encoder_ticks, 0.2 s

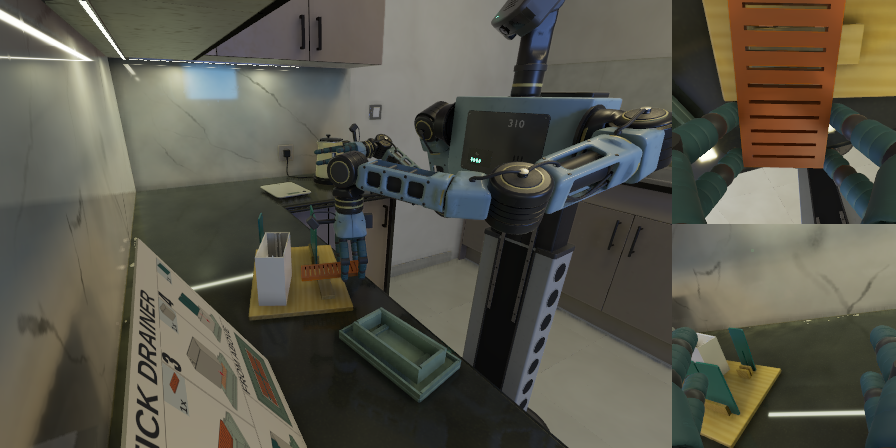R joints -24 -6 81 138 -79 73 -131, 289 -470 245, 100 4 -7, 3 -98 -17, 112, tips 19 -66 131, 19 66 131, -19 66 131, -19 -66 131. L joints 71 -7 -76 62 -114 97 -50, 471 -85 74, -3 3 -100, -43 -90 -2, 52, tips 19 34 131, 19 -34 131, -19 -34 131, -19 34 131. Torso joints 733. Base. Camera 861 458 437, -51 -78 -36, -84 54 1
1772,1981,2971,3621,1144,2875,553,112,19,-66,131,19,66,131,-19,66,131,-19,-66,131,2855,1967,1188,2754,750,3157,1478,52,19,34,131,19,-34,131,-19,-34,131,-19,34,131,733,0,0,2048

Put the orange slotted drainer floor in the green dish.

1772,1981,2971,3621,1144,2875,553,112,19,-66,131,19,66,131,-19,66,131,-19,-66,131,2894,2025,1199,2805,794,3231,1349,38,19,22,129,19,-14,127,-19,-14,127,-19,14,127,733,0,0,2048
